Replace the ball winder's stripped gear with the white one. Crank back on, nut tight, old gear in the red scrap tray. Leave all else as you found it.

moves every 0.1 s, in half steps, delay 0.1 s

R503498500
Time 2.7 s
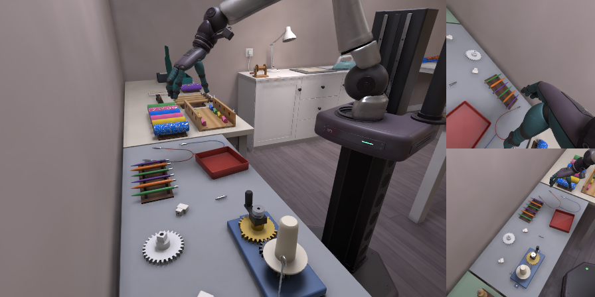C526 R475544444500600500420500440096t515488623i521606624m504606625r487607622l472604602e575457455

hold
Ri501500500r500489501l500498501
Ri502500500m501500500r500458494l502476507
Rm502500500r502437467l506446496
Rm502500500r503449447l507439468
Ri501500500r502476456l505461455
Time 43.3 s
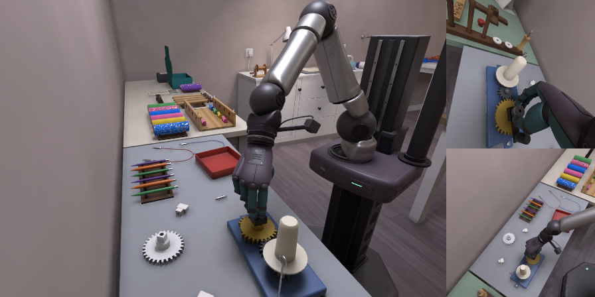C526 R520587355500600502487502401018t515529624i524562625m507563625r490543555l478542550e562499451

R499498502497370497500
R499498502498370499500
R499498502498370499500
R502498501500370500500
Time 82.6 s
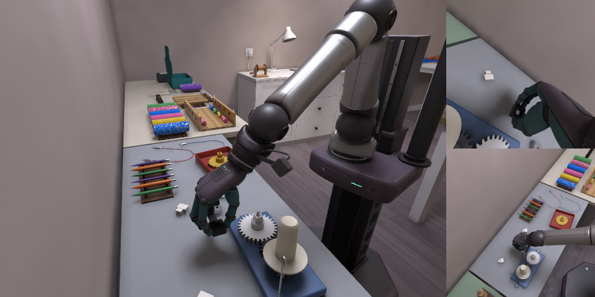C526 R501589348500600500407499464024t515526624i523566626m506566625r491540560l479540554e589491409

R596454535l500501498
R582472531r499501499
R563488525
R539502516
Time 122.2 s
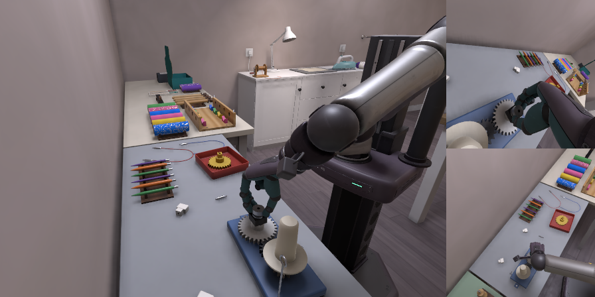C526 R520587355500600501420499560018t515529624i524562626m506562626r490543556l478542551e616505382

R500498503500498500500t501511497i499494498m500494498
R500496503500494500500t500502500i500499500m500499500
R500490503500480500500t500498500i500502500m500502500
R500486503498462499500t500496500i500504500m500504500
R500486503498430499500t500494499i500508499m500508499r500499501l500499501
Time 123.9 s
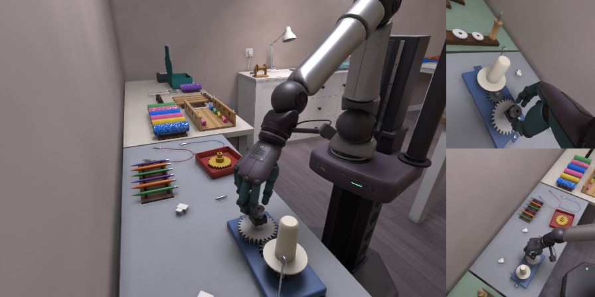C526 R520585355500600501441501419033t515523624i524571625m506571625r490540566l479539559e592487425

R499496502497396500500
R499498502497382500500e415526495
R500498503497374500500
R500500503498368499500
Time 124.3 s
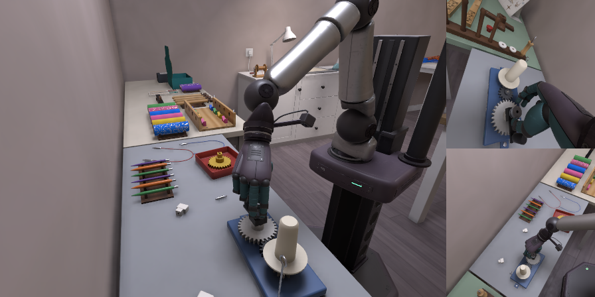C526 R520585354500600501499501400033t515523624i524571625m506571625r490540566l479539559e578490425

R500500503498366499500
R500500506500366500500
R500500506500366500500
R500502506503366500500
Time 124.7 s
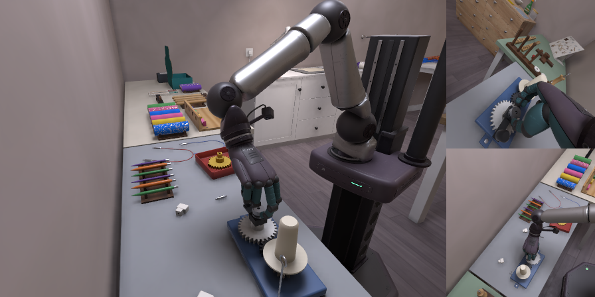C526 R520585354500600499562500422033t515523624i524571625m506571625r490540566l479539559e565497422

R500502503503370500500
R500508503503392500500
R500514503503422500500
R500514503503454500500
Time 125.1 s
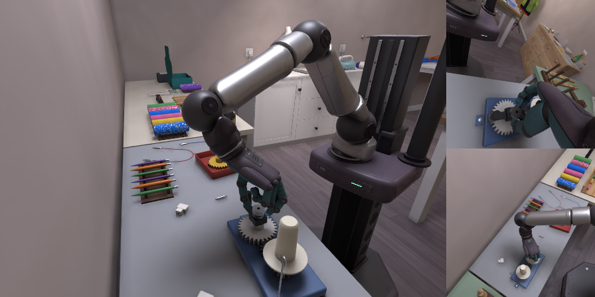C526 R520586354500600499600500491033t515523624i524571625m506571625r490540566l479539559e552510411

hold
hold
hold
hold
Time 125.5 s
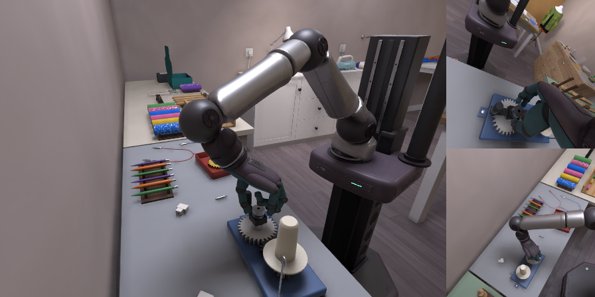C526 R520587355500600500600500505033t515523624i524571625m506571625r490540566l479539559e552512410

Rt500505500i499495500m500495500
hold
Ri500495500m500495500
Rt500504500i500495500m500495500
Rt500499500i500495500m500495500
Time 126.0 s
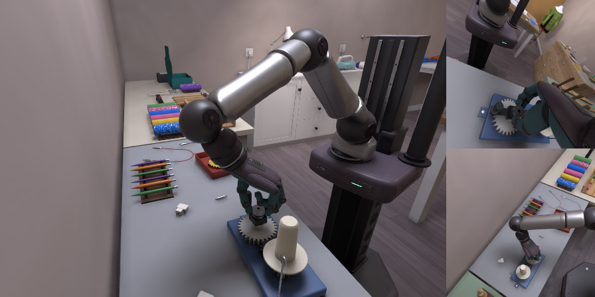C526 R520587355500600500600500505023t515527624i524566625m506566625r490540566l479539559e552512410

Ri500495500m500495500
Rt500505499i500498499m500498499
Rt501515496i499494498m500494497r500500498l500500499
Rt502524493i498490496m500490495r500500497l500500497
Rt502525491i498488495m500488494l501500497
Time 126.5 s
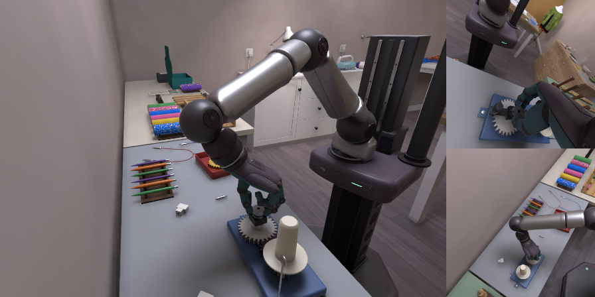C526 R520587355500600500600500505019t515529624i524563625m506563625r490540565l479539559e552512410

R502498501500518500500i498487495m499487494r500500497
R502498501500558500500i498487496r500500497l501501498e519474524
R502498501499596502500l500500498
R502498501499620502500t502524492r500500497l500500498
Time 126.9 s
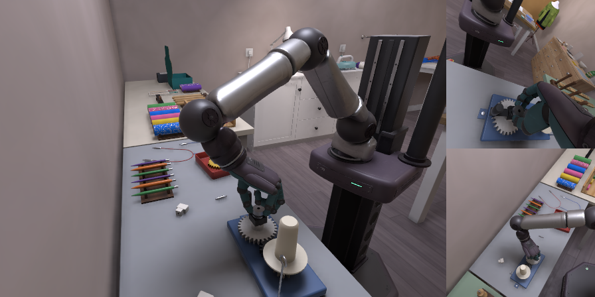C526 R520587355500600500599500487017t516530624i524562625m505563625r490540561l479540555e554508413

R502498501498628499500l500500498
R502498501498630499500r500501497l500501498
R499498502498630499500
R499498502499630502500
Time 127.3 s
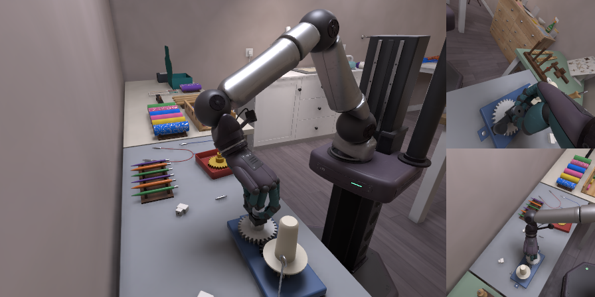C526 R520587355500600500564500423017t515529624i524561625m505562625r491541558l479540553e565497422

R499498502499630502500t502525491i498489496m500488495r499501499l500501499
R500498503499630502500
R500498503499624502500
R500498503499610502500r500501499l500501499
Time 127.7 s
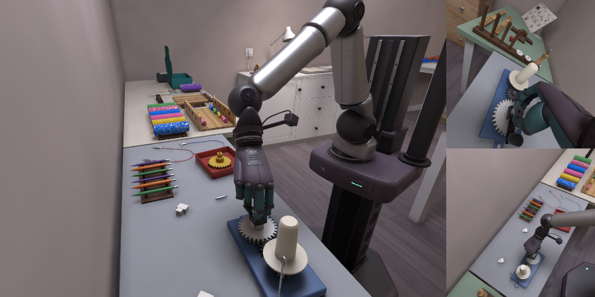C526 R520587354501600500492500400017t514529624i524561625m506563625r490542557l478541552e582489426

R499498504500596503500
R499498504499584502500
R500498503500576500500
R500498503500570500500
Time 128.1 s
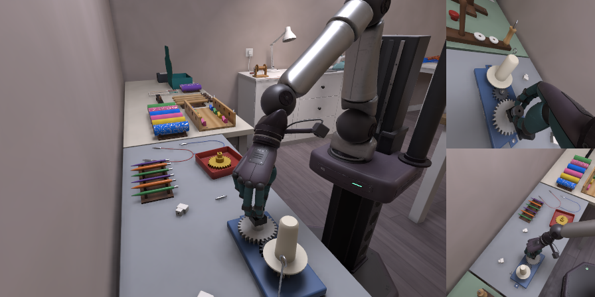C526 R520587355500600500440500420017t514530624i524562625m506563625r490542556l478542551e593487423

R500498503502568501500
R500498503502568501500e565510434
R500500503502572501500
R500498503502576501500
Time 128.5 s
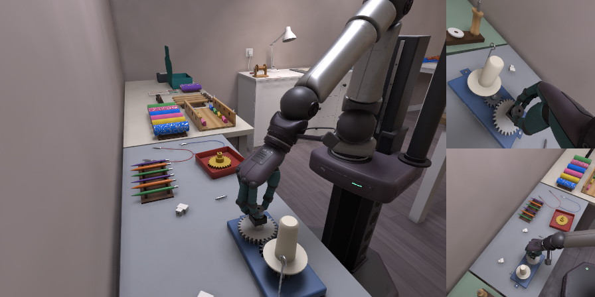C526 R520587354501600499413500451017t513530624i524561625m506564625r490542556l478542551e603488414

R499498504503582503500
R499498504504598501500t507523492m500485494r500501500
R497496503503614500500
R499496504502626501500t510523492i497488496
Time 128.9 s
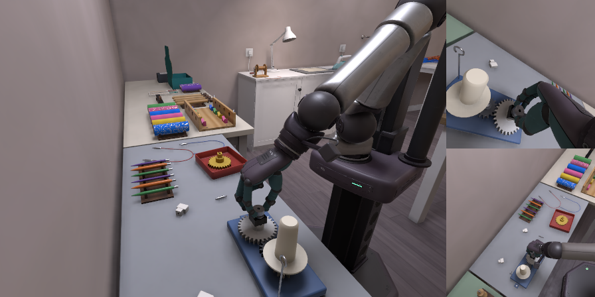C526 R520588354501600500400501499016t510531623i525561625m506564625r490543556l478542551e615495396

R499496504502620501500
R500498506502586501500t513523492i496489496
R502498507
Rt516524491
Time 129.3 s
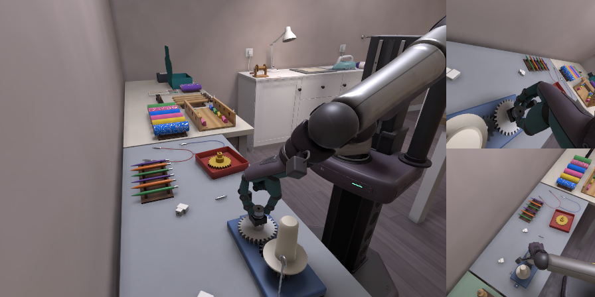C526 R520587354500600500416500554015t507531623i525560625m507564626r490543556l478542551e618505382

hold
Rt517524491i497487495
Rt516523492i497488495m499487494
Rt508511497i499494498m499494497
Rt499500500i500499500m500501500
Rt499498500i500502500m500502500
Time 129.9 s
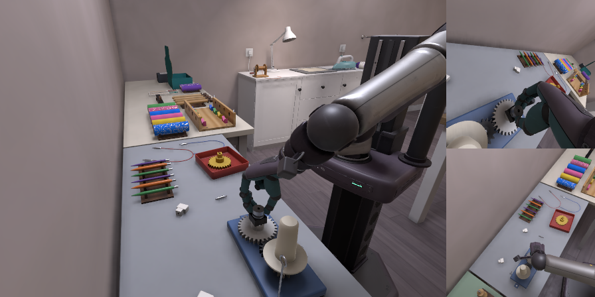C526 R520587355500600500419500559017t508530623i525562625m506564626r490543556l478542551e618507381

Rt500496500i500504500m500504500
R500498503t503488500i500512499m500511499r500499502l500499502
Rt506488500i500514499m500512499r500497504l501498503
Rt505492501i499509500m500508500r500498507l501498506
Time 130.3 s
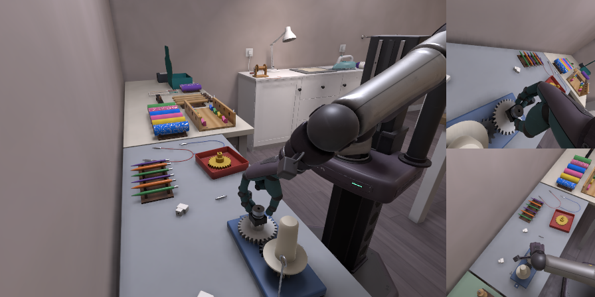C526 R520587354500600500420500560033t509523624i525570625m507571625r490542557l478541552e618507380

Rt504498501i499503501m500502501l500499503
Rr500500504
Ri500499500m500499500r500500502l500500502
Rt501500500r500500502
Rr500500502
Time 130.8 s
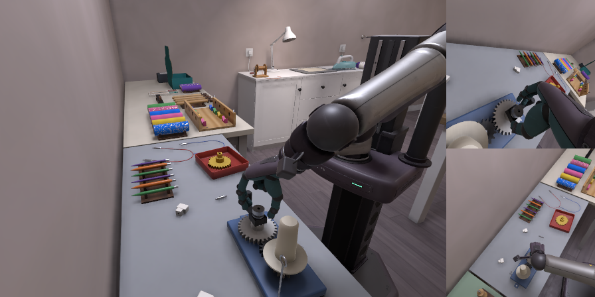C526 R520587355500600500420500560042t514518625i524576625m507576626r490541564l478540557e618507380

R500488503l500500502
R500472503
R500446503
R503422503l501499501
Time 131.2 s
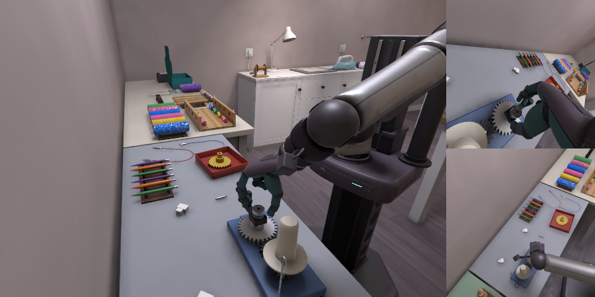C526 R520583355500600500420500560042t515518624i524575625m507576626r490541566l478540559e618506382

R511404509
R520394520
R528402529
R531416535
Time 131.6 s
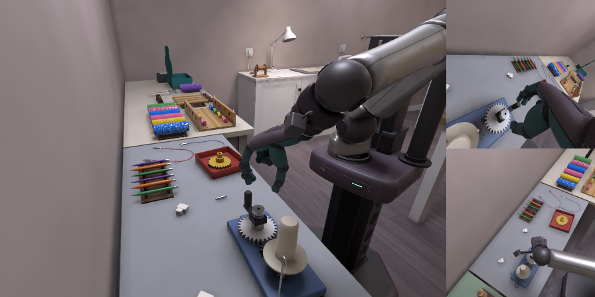C526 R523567357500600500420500560042t515518624i524575625m507576626r490541566l479539560e620500390

R529438530
R522458524
R515476516
R509486511
